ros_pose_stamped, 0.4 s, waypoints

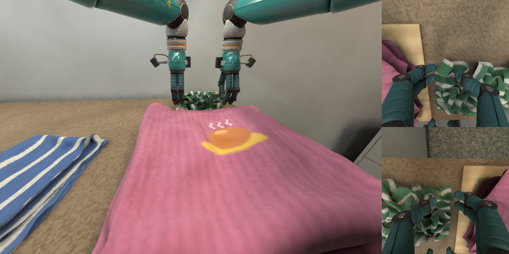R 653 -125 860, 2 0 -100, -99 -16 -2, 32, tips 0 -25 145, 12 24 147, -12 24 147. L 651 43 862, 3 0 -100, 100 2 3, 36, tips 0 27 146, 12 -26 147, -12 -26 146. Base. Head 0 29. Camera 193 0 990, 88 0 -48, 0 -100 0
right_pose: {position: {x: 0.6527, y: -0.1253, z: 0.8603}, orientation: {x: -0.761, y: 0.649, z: -0.011, w: 0.006}}
right_gripper: {position: 0.0324}
right_thumb: {thumb_x: 0.0000, thumb_y: -0.0253, thumb_z: 0.1454}
right_index: {index_x: 0.0115, index_y: 0.0242, index_z: 0.1466}
right_middle: {middle_x: -0.0115, middle_y: 0.0242, middle_z: 0.1467}
left_pose: {position: {x: 0.6512, y: 0.0429, z: 0.8621}, orientation: {x: 0.699, y: 0.715, z: 0.012, w: 0.009}}
left_gripper: {position: 0.0355}
left_thumb: {thumb_x: 0.0000, thumb_y: 0.0268, thumb_z: 0.1457}
left_index: {index_x: 0.0115, index_y: -0.0257, index_z: 0.1469}
left_middle: {middle_x: -0.0115, middle_y: -0.0259, middle_z: 0.1463}
base: {forward: 0.0000, left: 0.0000, turn_left: 0.000}
head: {pan: -0.001, tilt: 0.497}

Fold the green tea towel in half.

right_pose: {position: {x: 0.6570, y: -0.1265, z: 0.8219}, orientation: {x: -0.761, y: 0.649, z: -0.014, w: 0.009}}
right_gripper: {position: 0.0332}
right_thumb: {thumb_x: 0.0000, thumb_y: -0.0256, thumb_z: 0.1455}
right_index: {index_x: 0.0115, index_y: 0.0249, index_z: 0.1468}
right_middle: {middle_x: -0.0115, middle_y: 0.0249, middle_z: 0.1469}
left_pose: {position: {x: 0.6553, y: 0.0407, z: 0.8214}, orientation: {x: 0.718, y: 0.696, z: 0.014, w: 0.012}}
left_gripper: {position: 0.0357}
left_thumb: {thumb_x: 0.0000, thumb_y: 0.0272, thumb_z: 0.1458}
left_index: {index_x: 0.0115, index_y: -0.0260, index_z: 0.1470}
left_middle: {middle_x: -0.0115, middle_y: -0.0260, middle_z: 0.1463}
base: {forward: 0.0000, left: -0.0001, turn_left: 0.000}
head: {pan: 0.001, tilt: 0.499}
